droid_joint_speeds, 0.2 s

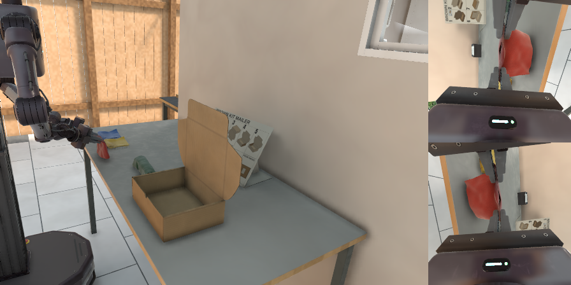R joints 3 39 -88 101 52 -13 -52, 331 -38 912, 81 40 -43, 46 3 89, 4. L joints -30 19 -50 101 42 -2 -77, 326 44 912, 88 -16 -45, -46 -3 -89, 4. Torso joints 918. Base. Camera 136 -1558 1461, 46 82 -34, 88 -47 6

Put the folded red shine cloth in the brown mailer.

[0.19, 0.28, 0.19, 0.62, -0.50, -0.74, 0.14, 1.00, 0.02, 0.09, 0.12, 0.59, -0.15, -0.87, -0.16, 0.97, 0.000, 0.000, 0.000, 0.00]
